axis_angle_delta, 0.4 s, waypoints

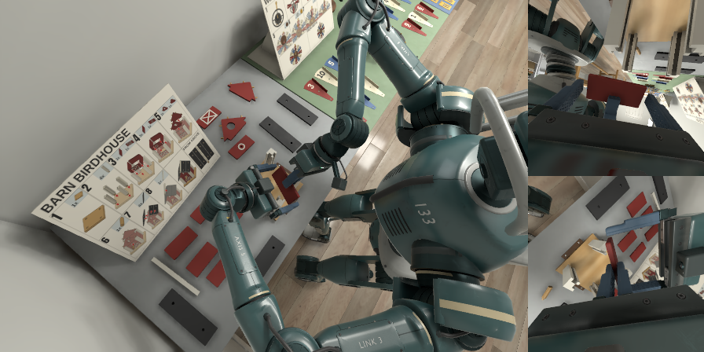R 367 -7 201, 39 34 -86, 66 55 52, 7. L 382 4 191, -66 -55 -51, 65 -76 0, 110. Base. Camera 443 249 819, -1 -38 -92, -97 -21 10

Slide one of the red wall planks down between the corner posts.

right position: 0.1 0.0 0.0; rotation: -0.54 0.50 0.68 0.7; gripper: 0.0
left position: 2.8 2.8 0.2
base: 0.0 0.0 0.0
